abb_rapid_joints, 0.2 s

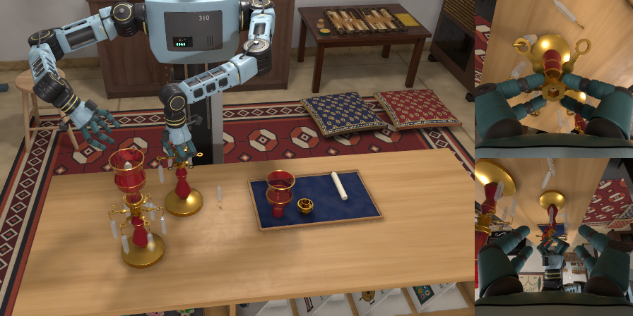R joints 50 73 -49 97 -63 77 21, 470 -277 280, 6 64 -76, -100 8 -1, 69, tips 19 -42 128, 19 43 128, -19 44 129, -19 -43 129. L joints 85 -4 -97 62 -93 82 99, 497 -69 195, 3 3 -100, 84 54 4, 21, tips 19 18 109, 19 -19 109, -19 -19 109, -19 18 108. Torso joints 733. Base. Camera 1660 -7 1118, -78 8 -62, 10 100 1
T_ROB_R: MoveAbsJ [50.3,73.2,-49.5,96.9,-63.4,77.0,20.7], vmax, fine, tool0;
T_ROB_R: g_MoveTo 69.1;
T_ROB_R: Set_thumb [18.6,-42.2,128.1];
T_ROB_R: Set_index [18.6,43.2,128.4];
T_ROB_R: Set_middle [-18.6,43.5,129.4];
T_ROB_R: Set_ring [-18.6,-43.3,128.8];
T_ROB_L: MoveAbsJ [85.0,-3.6,-97.0,62.2,-93.4,82.5,99.4], vmax, fine, tool0;
T_ROB_L: g_MoveTo 21.2;
T_ROB_L: Set_thumb [18.6,18.4,108.7];
T_ROB_L: Set_index [18.6,-19.0,108.5];
T_ROB_L: Set_middle [-18.6,-18.7,108.7];
T_ROB_L: Set_ring [-18.6,18.0,108.5];
Set_torso [733.2];
Set_base [0.0,0.0,0.0];

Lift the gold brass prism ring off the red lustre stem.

T_ROB_R: MoveAbsJ [50.3,73.2,-49.5,97.0,-63.4,77.0,20.7], vmax, fine, tool0;
T_ROB_R: g_MoveTo 40.6;
T_ROB_R: Set_thumb [18.6,-27.5,112.1];
T_ROB_R: Set_index [18.6,27.5,112.0];
T_ROB_R: Set_middle [-18.6,28.0,112.0];
T_ROB_R: Set_ring [-18.6,-27.7,112.0];
T_ROB_L: MoveAbsJ [88.2,-3.0,-94.8,63.6,-91.5,85.7,99.7], vmax, fine, tool0;
T_ROB_L: g_MoveTo 6.8;
T_ROB_L: Set_thumb [18.6,9.2,102.8];
T_ROB_L: Set_index [18.6,-5.8,100.2];
T_ROB_L: Set_middle [-18.6,-6.6,101.4];
T_ROB_L: Set_ring [-18.6,6.2,100.5];
Set_base [-0.1,0.1,0.0];
